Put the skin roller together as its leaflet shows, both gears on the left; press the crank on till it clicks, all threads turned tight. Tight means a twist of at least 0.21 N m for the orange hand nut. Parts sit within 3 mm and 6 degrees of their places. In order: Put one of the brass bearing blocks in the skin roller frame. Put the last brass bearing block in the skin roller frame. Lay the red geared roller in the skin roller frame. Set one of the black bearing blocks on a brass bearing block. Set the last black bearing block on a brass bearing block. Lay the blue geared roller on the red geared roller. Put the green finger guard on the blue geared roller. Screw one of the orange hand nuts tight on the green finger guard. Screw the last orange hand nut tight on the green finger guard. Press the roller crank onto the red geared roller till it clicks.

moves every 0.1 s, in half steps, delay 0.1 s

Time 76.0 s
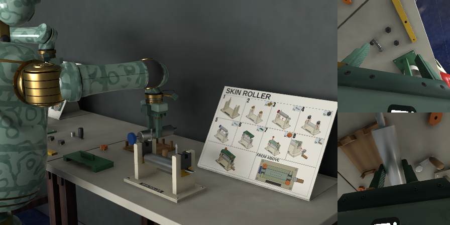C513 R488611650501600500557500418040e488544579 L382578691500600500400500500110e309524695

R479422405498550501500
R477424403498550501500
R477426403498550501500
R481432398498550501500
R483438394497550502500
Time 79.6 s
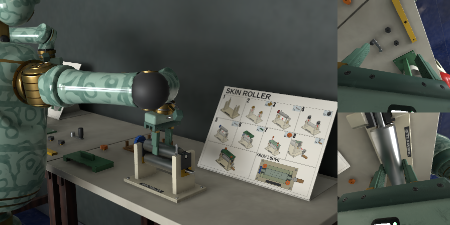C513 R496605578495600506428501430040e491543504 L382578691500600500400500500110e309524695

R499488498
R499466498
R500436500
R493418495
R479432476498500497500
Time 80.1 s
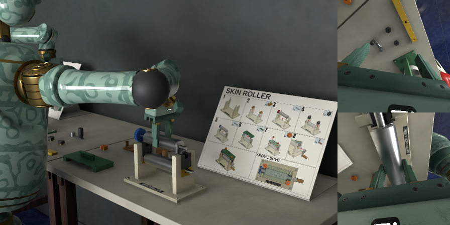C513 R496597578495600506428500430040e491542503 L382578691500600500400500500110e309524695

R461454454495500497500
R450474443493498495500
R450488443493498495500
R459494454495500497500
R471496467496500498500
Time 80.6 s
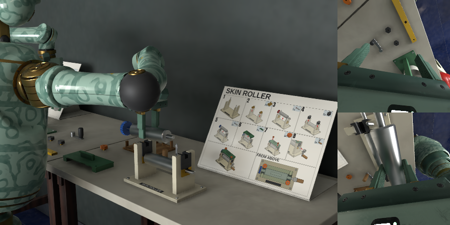C513 R486589566499600502429501430040e486542495 L382578691500600500400500500110e309524695

R484496482
hold
hold
hold
R512496516501500502500
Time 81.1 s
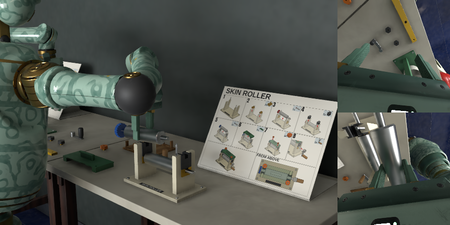C513 R483589563499600501429500430040e484543491 L382578691500600500400500500110e309524695

R529496533504500505500
R544496552508500507500
R553498560511500507500e527484540
R545510554511500507500e520488535
R532526538508500504500e514500527
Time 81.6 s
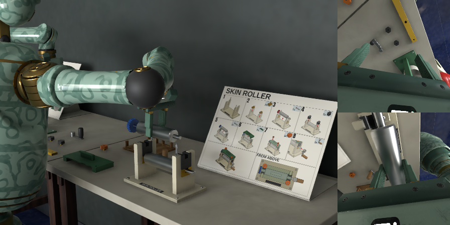C513 R493590574493600506429500430040e488541499 L382578691500600500400500500110e309524695

R515540519504500502500e508506514
R504546505
R500538500
R499528498
R498522497
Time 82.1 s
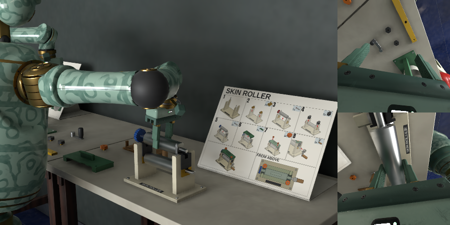C513 R496601578492599508429500430040e491542503 L382578691500600500400500500110e309524695

R496520498
R499512498
hold
hold
R497496500
R497500500501500502516
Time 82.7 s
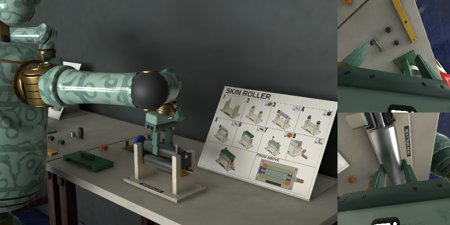C513 R496605578493599508429500430040e491543503 L382578691500600500400500500110e309524695

hold
hold
hold
R500496500
R500480500
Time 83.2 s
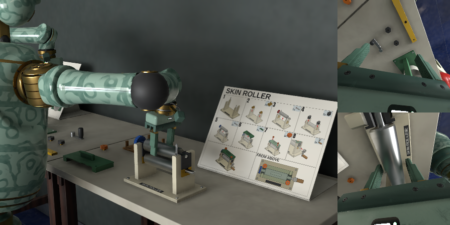C513 R496605578492599508429500430056e491543503 L382578691500600500400500500110e309524695

R500464500
R500460500
R500464500
R500480500
R500492500
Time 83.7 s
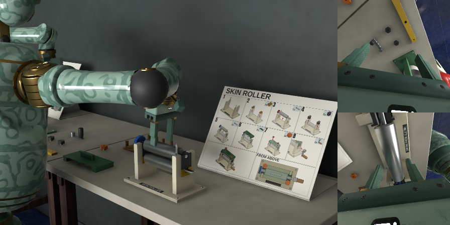C513 R496597578492599508429500430056e491542502 L382578691500600500400500500110e309524695

hold
hold
R497484500500486500482
R494466502500470500500
R483452514499454498500
R469450525499440498500
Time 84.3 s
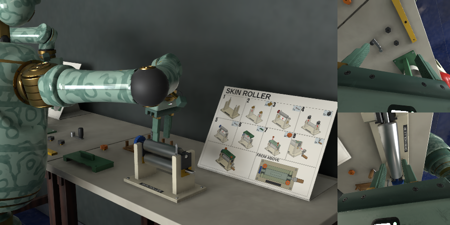C513 R496593578491599507437500423038e491540503 L382578691500600500400500500110e309524695

R453462537499432498500
R441478544500428497500e519468559
R434490549500426497500
R434500549500426497500
R436510551502426499500
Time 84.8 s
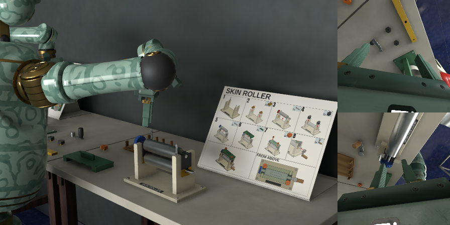C513 R483585589491600501494500400038e495533517 L382578691500600500400500500110e309524695

R436514551502426499500
R434518549502426499500
R434518549503426500500
R437520549503426500500
R437522549504428499500e491492586
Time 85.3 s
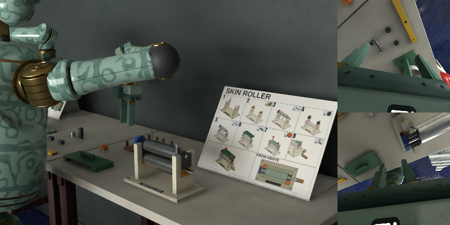C513 R466589602495600495559499420038e498530539 L382578691500600500400500500110e309524695

R434526549504426499500e487494587
R436526548506426501500e481498583
R437526547506426501500
R437528547504426502500
R436530548504428502500
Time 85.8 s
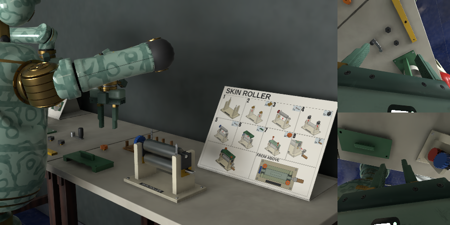C513 R449595615499600496597500476038e494529563 L382578691500600500400500500110e309524695

R436532548506428501500
R437534547506426501500
R439536545505426503500
R444536539505432503500
R452534533504442502500
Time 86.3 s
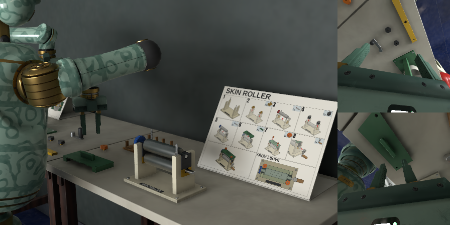C513 R432604628501600498590500543038e484532583 L382578691500600500400500500110e309524695

R464526526504456502500
R475518517502470503500
R489510509501484502500
hold
hold
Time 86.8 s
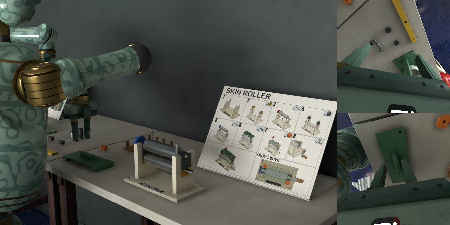C513 R424611634500600500568500573038e477535592 L382578691500600500400500500110e309524695

hold
R505514496
R511530491502500499500
R514540489
R516542488
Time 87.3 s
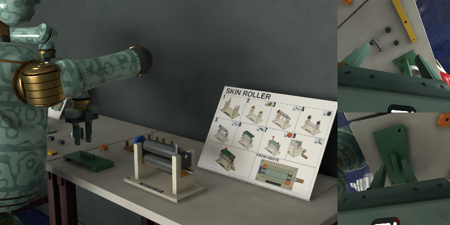C513 R426615633500600500568499573038e478536591 L382578691500600500400500500110e309524695

R513540487
R511536489
R510530490
R508526491
R503516495
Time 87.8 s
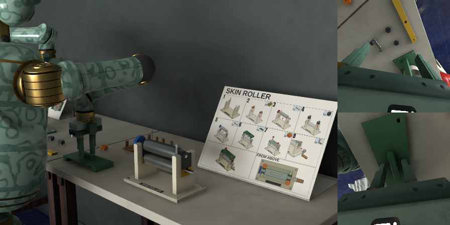C513 R429625631500600500568499573038e480542589 L382578691500600500400500500110e309524695

hold
hold
R499498498500500500462
hold
hold
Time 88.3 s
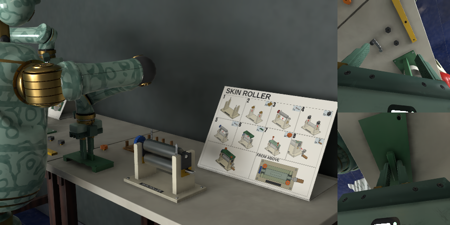C513 R429626630500600500568499573014e481544589 L382578691500600500400500500110e309524695

hold
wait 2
R505476496
R510452490
R526430475
R542416459500502500500
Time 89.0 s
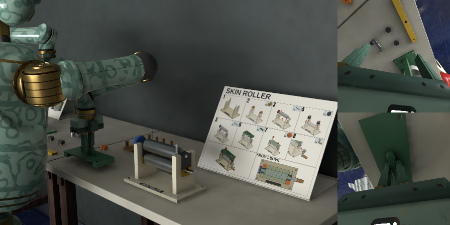C513 R431620629500600501568499573014e482540587 L382578691500600500400500500110e309524695

R555404457
R559396461499502498500
R561392465499502498500
R563394463
R569408451500502500500
